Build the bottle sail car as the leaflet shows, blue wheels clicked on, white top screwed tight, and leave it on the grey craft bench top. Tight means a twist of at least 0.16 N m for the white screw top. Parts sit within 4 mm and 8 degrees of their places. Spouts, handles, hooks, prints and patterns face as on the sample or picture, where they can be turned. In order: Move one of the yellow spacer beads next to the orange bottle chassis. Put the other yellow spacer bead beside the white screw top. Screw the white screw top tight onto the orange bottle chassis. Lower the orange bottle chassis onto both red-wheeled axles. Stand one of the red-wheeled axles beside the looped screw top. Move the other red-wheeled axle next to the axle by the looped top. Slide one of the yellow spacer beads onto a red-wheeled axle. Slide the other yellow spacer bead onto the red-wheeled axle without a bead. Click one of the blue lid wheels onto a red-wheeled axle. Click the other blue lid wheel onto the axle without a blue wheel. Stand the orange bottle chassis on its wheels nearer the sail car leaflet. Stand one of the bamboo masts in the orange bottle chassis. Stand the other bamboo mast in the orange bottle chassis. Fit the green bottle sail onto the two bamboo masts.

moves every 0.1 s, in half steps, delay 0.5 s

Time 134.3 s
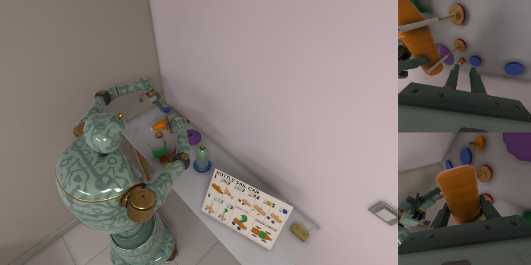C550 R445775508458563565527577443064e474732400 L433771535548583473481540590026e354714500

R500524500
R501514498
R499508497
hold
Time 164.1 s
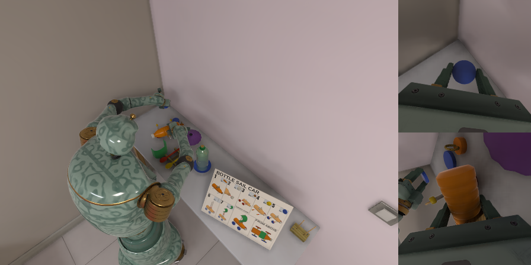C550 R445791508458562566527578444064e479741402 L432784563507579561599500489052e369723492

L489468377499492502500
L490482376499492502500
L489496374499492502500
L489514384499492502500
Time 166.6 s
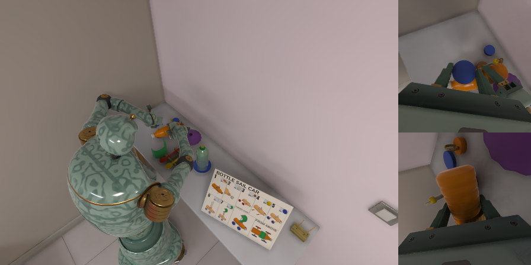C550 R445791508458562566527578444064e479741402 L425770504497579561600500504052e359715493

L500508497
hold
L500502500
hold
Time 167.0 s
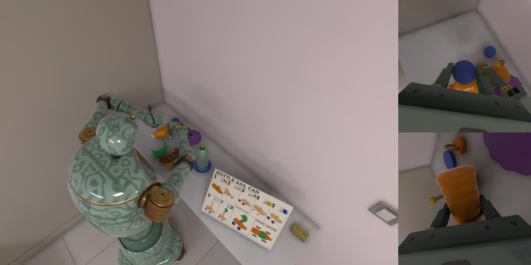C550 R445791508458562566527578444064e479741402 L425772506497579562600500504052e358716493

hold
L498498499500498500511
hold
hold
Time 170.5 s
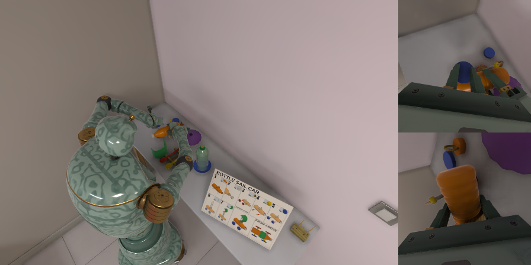C550 R445791507458562566527578443064e478741402 L425772506497576565600499505024e359717492

hold
L498498499e499488502
L498490499e499486502
L500476503
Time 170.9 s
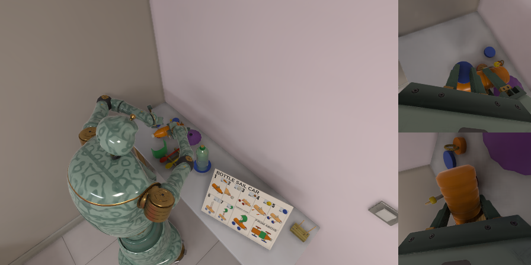C550 R445791508457562566527578444064e479741402 L425772506497578562600500505024e359716493

L504462505498500499500
L514456515494500501500
L527460527490500500510
L544474545484500498500
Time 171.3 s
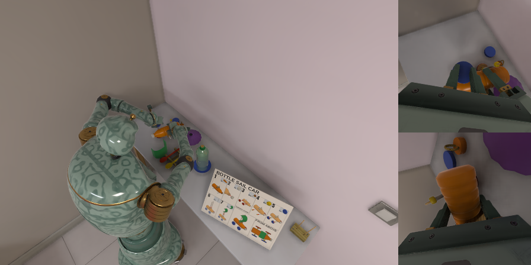C550 R445791508457562566527578444064e479741402 L425772506497579562600500505024e359715493

L556494559478500499519
L564520565477500498500
L565542566477500498515
L559562561478502499500
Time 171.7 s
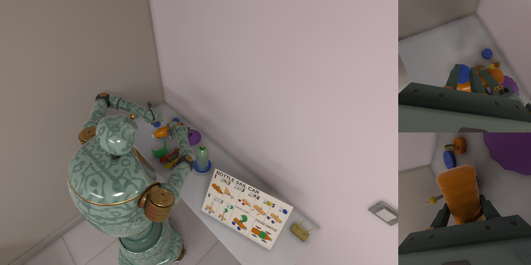C550 R445791508458562566527578444064e478741402 L426765507497580560600500505024e359712493

L553576557481502498500
L546586549484500498500
L536588542487500498500
L525580533491500498500
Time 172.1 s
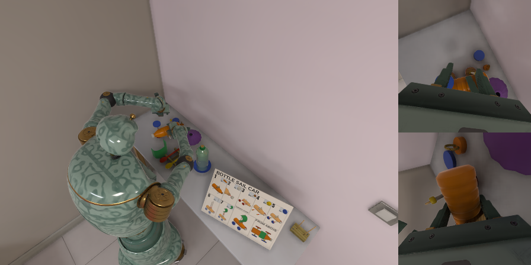C550 R445791508457562566527578444064e478741402 L437763519497588548600500505053e367712494

L517566525497500498500
L508546516
L501528508
L499512502
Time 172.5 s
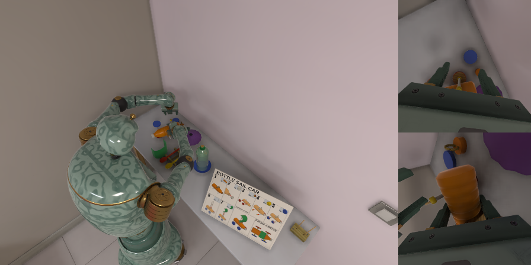C550 R445791508457562566527578444064e479741402 L448776530498594535600501505068e381720491

hold
hold
L500500500
hold
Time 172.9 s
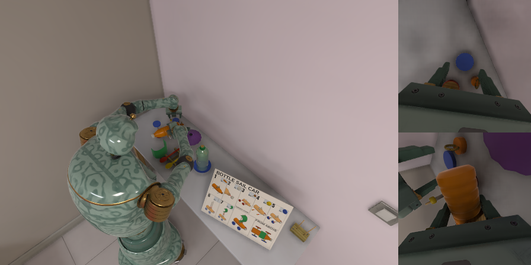C550 R445791508457562566527578444064e479741402 L453792537498596529600500505068e391727487

hold
L499506502
L500516503
L501528506497502500500
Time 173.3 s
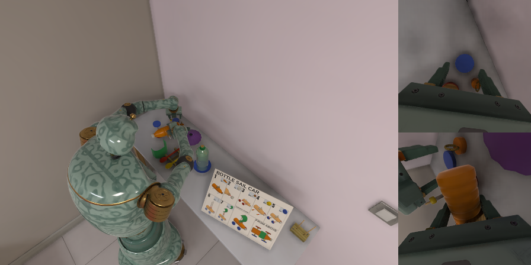C550 R445791508457562566527578444064e479741402 L453794537499595530600500505068e391727487

L501536508
L500536510
L500532510
L500522507
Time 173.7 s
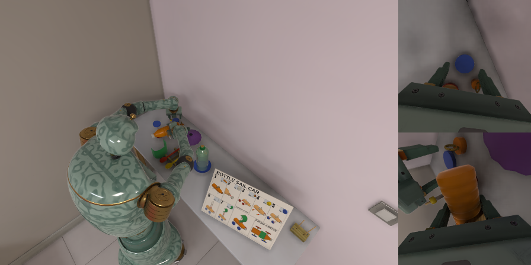C550 R445791508457562566527578444064e479741402 L453795538499595530600500505068e392728487

L500512503
hold
hold
L498500499500500500482
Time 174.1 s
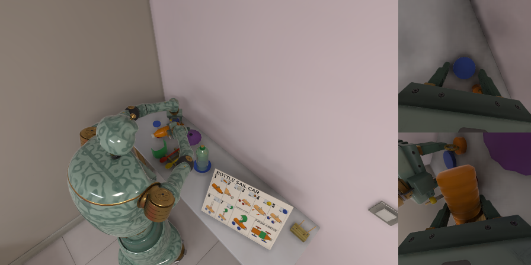C550 R445791508457562566527578444064e479741402 L453802540498596528600500504068e396731484

hold
hold
hold
hold
L500500500502500501497
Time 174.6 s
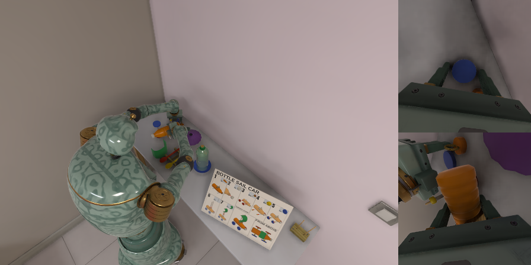C550 R445791508457562566527578444064e479741402 L453805541499596528600500504068e398732483

hold
L500500500500500500500
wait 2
L498492499
L498482499
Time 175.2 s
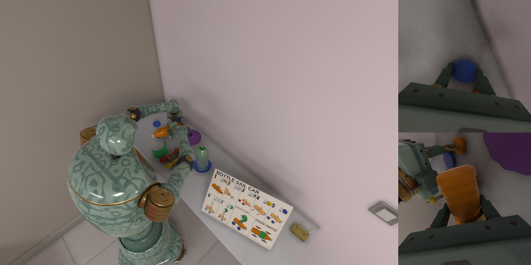C550 R445791508457562566527578444064e479741402 L453805540499596529600500504052e398732483

L498464499
L498448496500504500500
L495430486500512500500e454464528
L488418476500522500500
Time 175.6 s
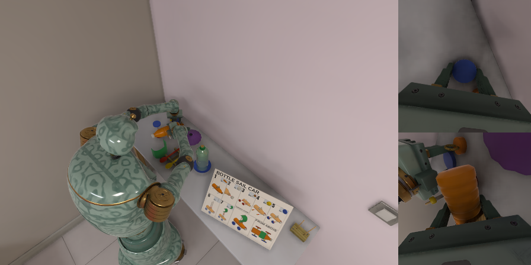C550 R445791508457562566527578444064e479741402 L453805541499596529600500504052e398732483

L480408463498534499500
L473406453497546500500
L467412441499554502500
L465422434499560502500
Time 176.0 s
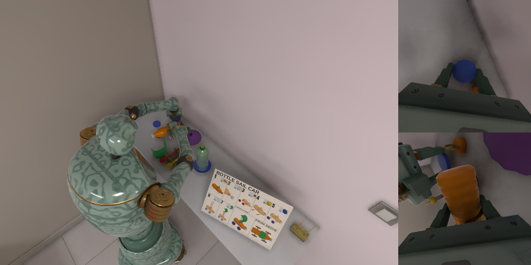C550 R445791508457562566527578444064e479741402 L453798540499596529600500503052e394729485

L463440433497564500500
L464460431497564500500
L469482435497560500500
L476500445497554500500
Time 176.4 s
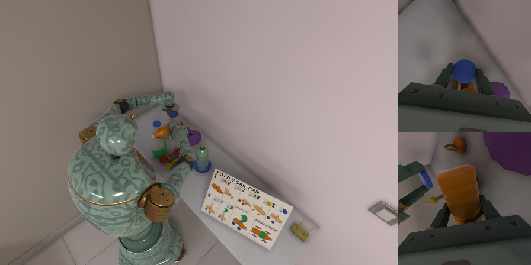C550 R445791508457562566527578444064e479741402 L449780533506596529598500480052e378721492

L489514462497542500500
L501520478498530499500
L510516493498516499500
L510512503
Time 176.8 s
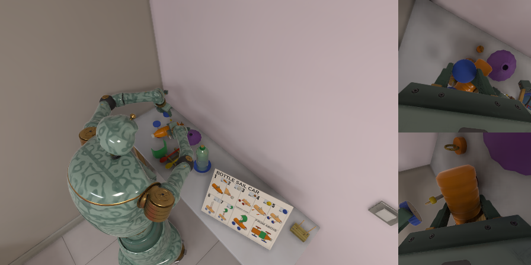C550 R445791508457562566527578444064e479741402 L441767519517596524579501439052e361717493

L508506503500502500500
hold
hold
L506498505
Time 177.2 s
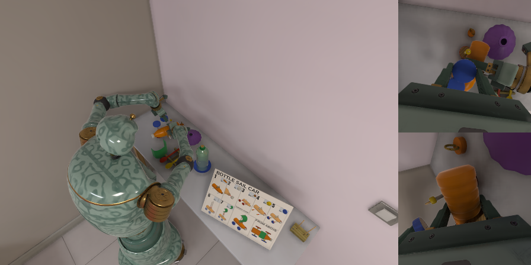C550 R445791508457562566527578444064e479741402 L439768511524596517557500418052e354718492

L514500511
L525500516
L532502521e536496505
L532504521
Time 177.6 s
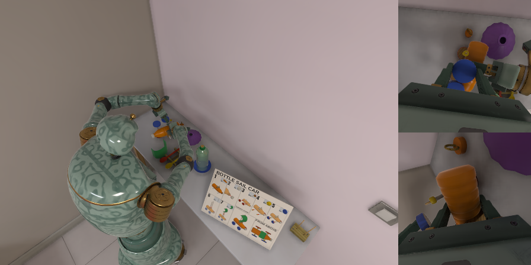C550 R445791508457562566527578444064e479741402 L440770511524596516554500416052e355719492

L522506517
L511508508
L503510502
L500512500
